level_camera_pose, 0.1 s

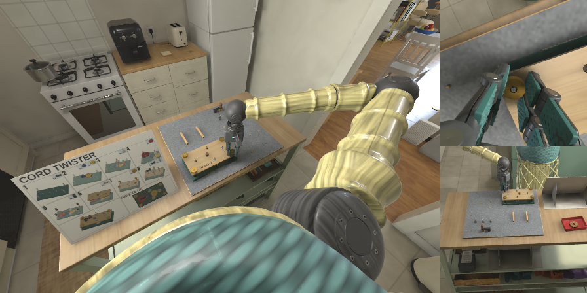R 60 605 489, 0 100 0, -99 0 11, 23. Base. Head -36 50. Camera 1593, 0 76 65, 100 0 0
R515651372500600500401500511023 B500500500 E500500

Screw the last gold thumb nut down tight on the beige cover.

R515651372500600500414500552000
